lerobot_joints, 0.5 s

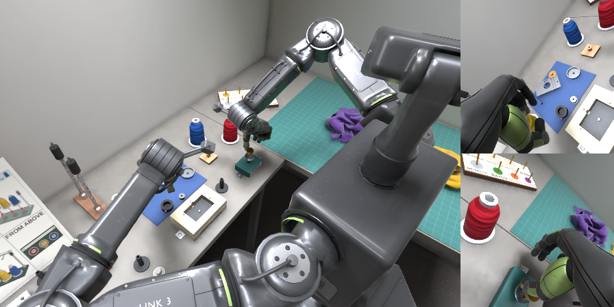R joints 113 16 -128 108 92 -90 163, 430 -158 88, 0 0 -100, 18 -98 0, 41, tips 20 18 125, 24 74 125, 7 74 125, -10 40 66, -22 39 59. L joints 98 65 -89 132 -111 71 -126, 419 197 190, 0 1 -100, -96 29 0, 12, tips 17 -28 106, 17 -66 107, 7 -43 74, -10 -40 66, -22 -40 59. Torso joints 362. Base. Camera -17 401 782, 49 -49 -73, -69 -72 2
{"right_j1.pos": 112.8, "right_j2.pos": 16.3, "right_j3.pos": -128.3, "right_j4.pos": 107.6, "right_j5.pos": 92.2, "right_j6.pos": -90.0, "right_j7.pos": 162.8, "right_grip.pos": 43, "right_thumb_x.pos": 20.3, "right_thumb_y.pos": 17.7, "right_thumb_z.pos": 124.7, "right_index_x.pos": 23.9, "right_index_y.pos": 74.1, "right_index_z.pos": 125.1, "right_middle_x.pos": 6.5, "right_middle_y.pos": 74.3, "right_middle_z.pos": 125.3, "right_ring_x.pos": -10.1, "right_ring_y.pos": 39.9, "right_ring_z.pos": 65.8, "right_little_x.pos": -21.6, "right_little_y.pos": 39.3, "right_little_z.pos": 59.4, "left_j1.pos": 98.5, "left_j2.pos": 65.2, "left_j3.pos": -88.9, "left_j4.pos": 132.1, "left_j5.pos": -111.1, "left_j6.pos": 71.4, "left_j7.pos": -126.3, "left_grip.pos": 13, "left_thumb_x.pos": 17.2, "left_thumb_y.pos": -27.7, "left_thumb_z.pos": 106.5, "left_index_x.pos": 17.4, "left_index_y.pos": -66.3, "left_index_z.pos": 107.3, "left_middle_x.pos": 6.6, "left_middle_y.pos": -43.4, "left_middle_z.pos": 74.2, "left_ring_x.pos": -9.8, "left_ring_y.pos": -40.0, "left_ring_z.pos": 65.6, "left_little_x.pos": -21.8, "left_little_y.pos": -39.5, "left_little_z.pos": 59.0, "t1.pos": 362.2, "forward.pos": 0.0, "left.pos": 0.0, "turn_left.pos": 0.0}

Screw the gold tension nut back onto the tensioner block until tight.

{"right_j1.pos": 112.5, "right_j2.pos": 19.8, "right_j3.pos": -126.5, "right_j4.pos": 116.5, "right_j5.pos": 82.5, "right_j6.pos": -90.0, "right_j7.pos": 157.3, "right_grip.pos": 37, "right_thumb_x.pos": 11.9, "right_thumb_y.pos": 22.7, "right_thumb_z.pos": 124.3, "right_index_x.pos": 24.0, "right_index_y.pos": 73.9, "right_index_z.pos": 125.2, "right_middle_x.pos": 6.6, "right_middle_y.pos": 74.2, "right_middle_z.pos": 125.3, "right_ring_x.pos": -10.0, "right_ring_y.pos": 39.8, "right_ring_z.pos": 65.5, "right_little_x.pos": -21.4, "right_little_y.pos": 39.3, "right_little_z.pos": 58.9, "left_j1.pos": 98.5, "left_j2.pos": 65.4, "left_j3.pos": -88.9, "left_j4.pos": 132.0, "left_j5.pos": -111.0, "left_j6.pos": 71.4, "left_j7.pos": -126.6, "left_grip.pos": 13, "left_thumb_x.pos": 17.2, "left_thumb_y.pos": -27.7, "left_thumb_z.pos": 106.5, "left_index_x.pos": 17.2, "left_index_y.pos": -66.6, "left_index_z.pos": 106.9, "left_middle_x.pos": 6.6, "left_middle_y.pos": -43.5, "left_middle_z.pos": 74.4, "left_ring_x.pos": -9.9, "left_ring_y.pos": -40.6, "left_ring_z.pos": 64.8, "left_little_x.pos": -21.4, "left_little_y.pos": -39.5, "left_little_z.pos": 58.4, "t1.pos": 361.6, "forward.pos": -0.1, "left.pos": -0.2, "turn_left.pos": 0.0}
